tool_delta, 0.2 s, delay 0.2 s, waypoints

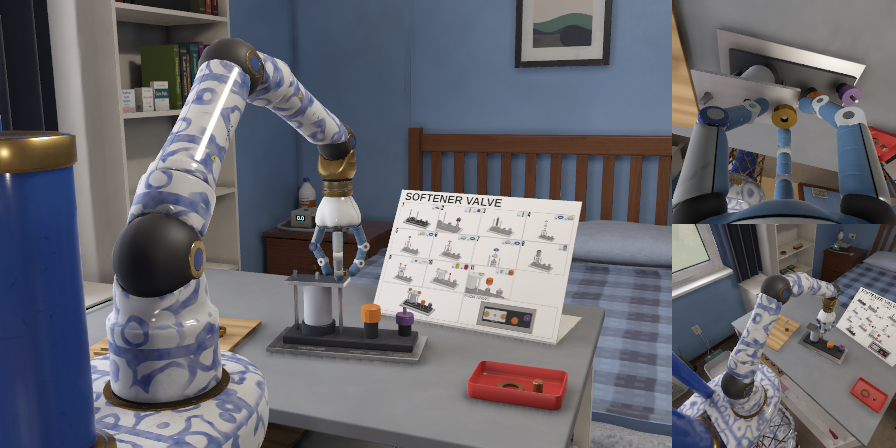R 0 353 1368, 1 100 0, 84 -1 -54, 39, tips 0 -28 146, 24 14 147, -23 14 146. Base. Camera 510, 0 19 98, 100 2 0

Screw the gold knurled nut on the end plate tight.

R501499500500500391499t500500500i500500499m500500500 B500500500
